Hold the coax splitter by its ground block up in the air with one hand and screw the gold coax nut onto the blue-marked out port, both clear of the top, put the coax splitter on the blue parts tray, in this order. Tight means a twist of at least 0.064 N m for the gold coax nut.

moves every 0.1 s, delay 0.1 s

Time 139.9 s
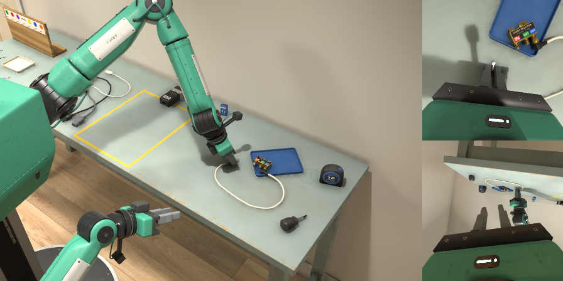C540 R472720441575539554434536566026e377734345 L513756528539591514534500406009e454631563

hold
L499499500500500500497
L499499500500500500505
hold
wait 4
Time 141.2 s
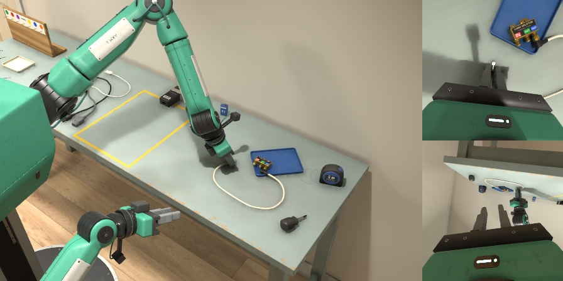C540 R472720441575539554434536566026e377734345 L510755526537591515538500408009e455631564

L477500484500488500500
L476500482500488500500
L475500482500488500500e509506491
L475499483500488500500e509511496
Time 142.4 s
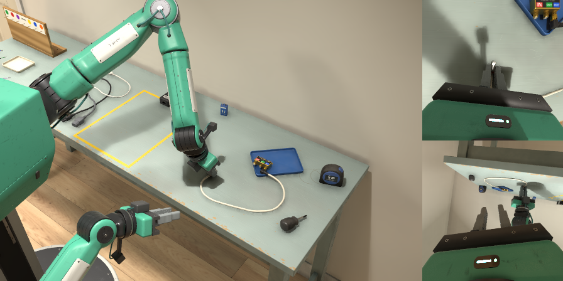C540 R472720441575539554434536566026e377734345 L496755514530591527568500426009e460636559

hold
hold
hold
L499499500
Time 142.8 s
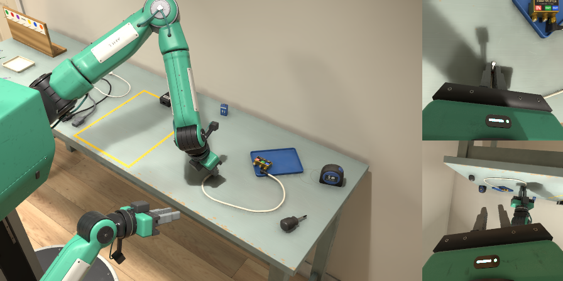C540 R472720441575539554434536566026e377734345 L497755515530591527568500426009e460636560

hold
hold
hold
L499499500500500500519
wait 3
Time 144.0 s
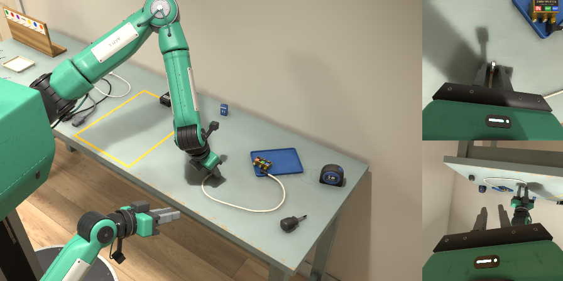C540 R472720441575539554434536566026e377734345 L497755515530591527568500426028e460636560

L498482499
L496475498
L493469496
L492468493
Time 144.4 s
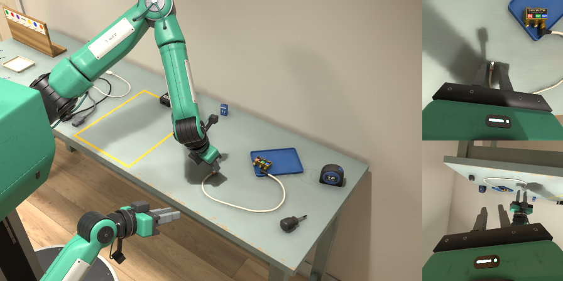C540 R472720441574539554434536566026e377734345 L496747515530591527567500426028e456632562

L492470493
L493476495
L495483497
L497490498
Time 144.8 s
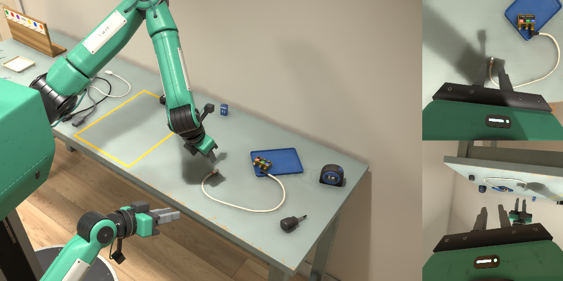C540 R472720441575539554434536566026e377734345 L493736512530591527567500426028e451626564

hold
L499498499
hold
hold
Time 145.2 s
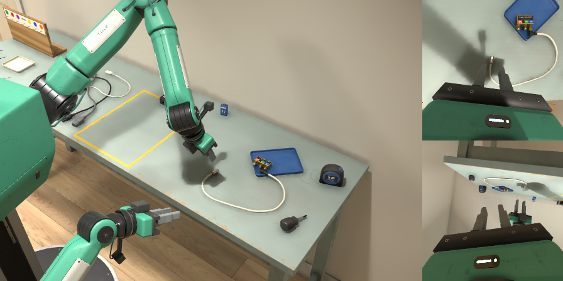C540 R472720441575539554434536566026e377734345 L493734512530591527567500426028e450625564

hold
hold
hold
hold
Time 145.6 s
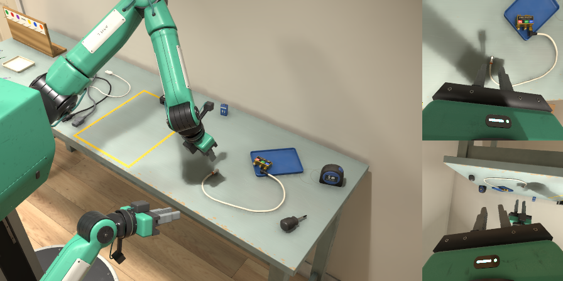C540 R472720441575539554434536566026e377734345 L493734512530591527568500426028e450625564

hold
hold
hold
hold
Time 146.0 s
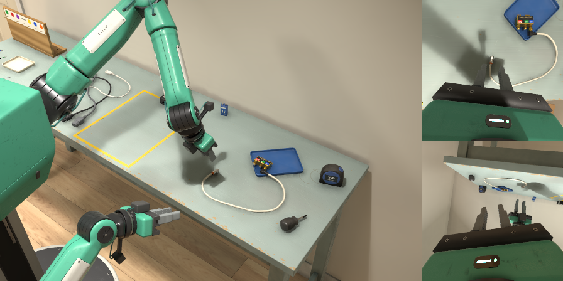C540 R472720441575539554434536566026e377734345 L493734512530591527568500426028e450625564

done
